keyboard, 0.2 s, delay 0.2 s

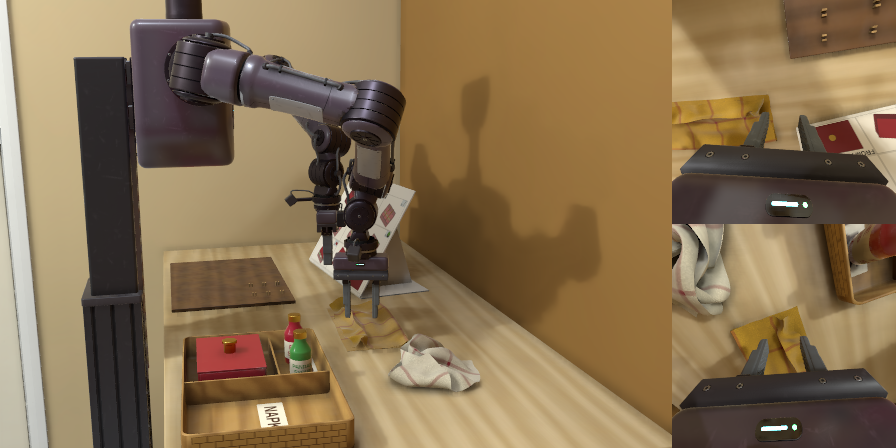R 47 500 1540, 0 100 0, -100 0 10, 45. L -24 455 1827, 1 100 0, 2 0 100, 42. Base. Camera 573, 0 20 98, 100 1 0

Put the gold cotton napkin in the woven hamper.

R> d3 r3 w12 e8 L> a1 r2 w1 x3
